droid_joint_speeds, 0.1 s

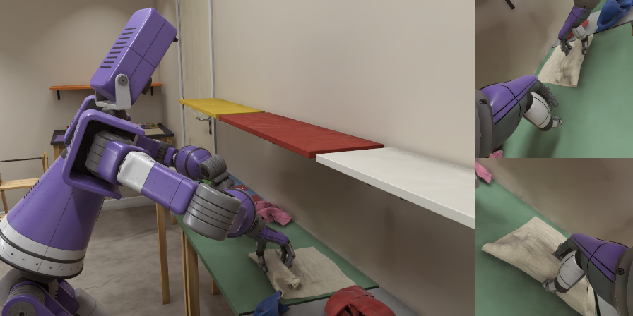R joints 95 58 -97 122 22 -63 83, 489 -181 28, 7 1 -100, 100 1 7, 37, tips 16 18 125, 21 70 126, 4 70 125, -13 67 123. L joints 85 45 -76 117 48 -58 29, 468 49 53, 0 0 -100, -71 71 0, 22, tips 15 -29 124, 21 -65 125, 4 -65 125, -12 -66 122. Torso joints 400. Base. Camera 17 -1287 605, 31 93 -22, 95 -32 -2

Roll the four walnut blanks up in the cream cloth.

[0.00, 0.00, 0.00, 0.00, 0.00, 0.00, 0.00, 0.77, 0.000, 0.000, 0.000, 0.000, 0.000, 0.000, 0.000, 0.000, 0.000, 0.000, 0.000, 0.000, 0.00, 0.00, 0.00, 0.00, 0.00, 0.00, 0.00, 0.77, 0.000, 0.000, 0.000, 0.000, 0.000, 0.000, 0.000, 0.000, 0.000, 0.000, 0.000, 0.000, 0.000, 0.000, 0.000, 0.00]
